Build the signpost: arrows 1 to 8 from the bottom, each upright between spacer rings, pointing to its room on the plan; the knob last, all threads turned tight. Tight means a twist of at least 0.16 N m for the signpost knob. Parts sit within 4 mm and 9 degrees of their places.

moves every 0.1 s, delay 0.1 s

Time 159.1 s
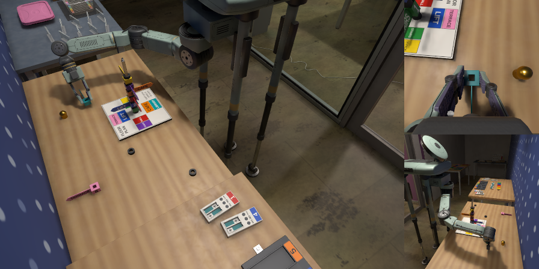C550 R359725500533582453418500443031e425677554

R502466508500511500500
R503460510500515500500e516484521
R504455512500517500500e519481523
R504454513500518500500e520481522
R505453512499519499500e522482521
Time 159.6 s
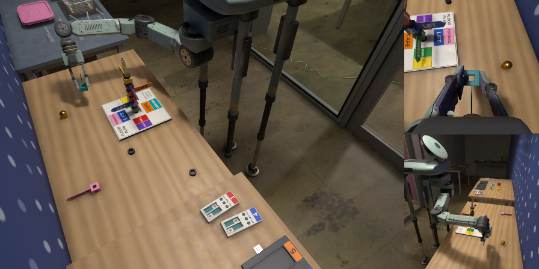C550 R361705504521582447407500463031e432669563

R505452511499520500500
R505452511500519500500e521476517
R505451511500520500500e522474516
R505451510499520499500e521472513
R505450510499520500500
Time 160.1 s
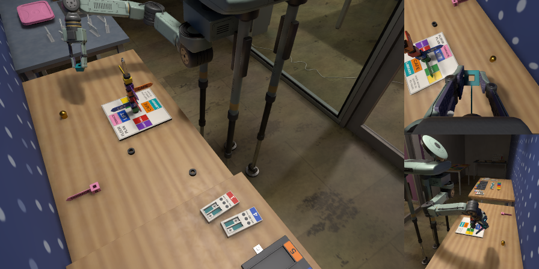C550 R363681510501582443400500498031e443657573

R505449509500519500500
R506448509500519500500e521469507
R506450508500519500500e519467504
R505453507500518500500e518469502
R505456505499516500500e516472500
